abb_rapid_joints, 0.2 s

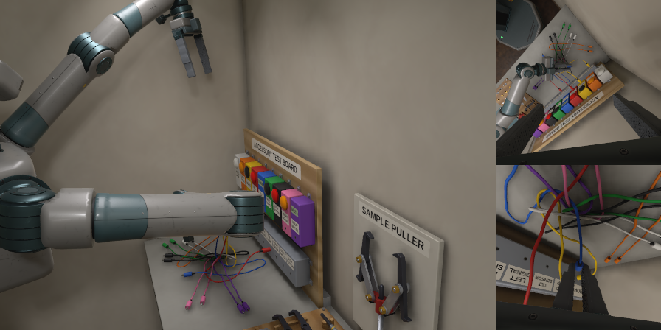R joints 82 25 -103 113 -157 68 -92, 689 6 962, 73 27 -62, -34 94 1, 12. L joints 138 -16 136 28 57 111 126, 697 87 1486, 13 -19 -97, 82 57 0, 128. Torso joints 753. Base. Camera -49 -1100 1572, 59 76 -28, 78 -62 -6
T_ROB_R: MoveAbsJ [81.6,24.8,-102.9,113.2,-156.8,67.7,-92.2], vmax, fine, tool0;
T_ROB_R: g_MoveTo 12.3;
T_ROB_L: MoveAbsJ [137.6,-16.4,135.6,27.7,56.9,110.5,126.0], vmax, fine, tool0;
T_ROB_L: g_MoveTo 128.0;
Set_torso [753.4];
Set_base [0.0,0.0,0.0];

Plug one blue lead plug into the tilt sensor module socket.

T_ROB_R: MoveAbsJ [79.8,17.0,-101.1,108.6,-156.2,85.8,-80.7], vmax, fine, tool0;
T_ROB_R: g_MoveTo 0.4;
T_ROB_L: MoveAbsJ [137.5,-16.2,135.6,27.3,57.0,110.6,126.1], vmax, fine, tool0;
Set_base [-0.1,0.0,0.0];
